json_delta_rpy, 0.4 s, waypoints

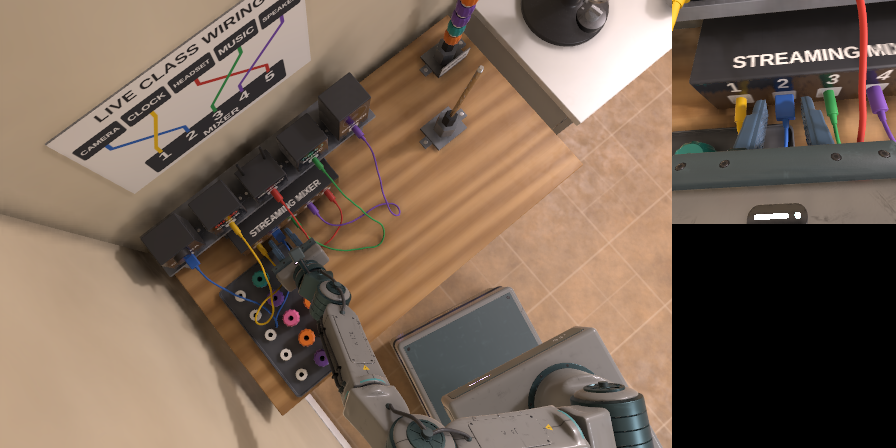R 635 376 41, 79 16 -59, 21 -98 1, 34. Camera 456 333 1206, 13 -7 -99, -45 -89 0

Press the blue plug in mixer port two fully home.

{"arm": {"position": {"x": 6.4, "y": 0.9, "z": -9.0}, "rotation": {"roll": 0.0, "pitch": 0.0, "yaw": 0.4}}}
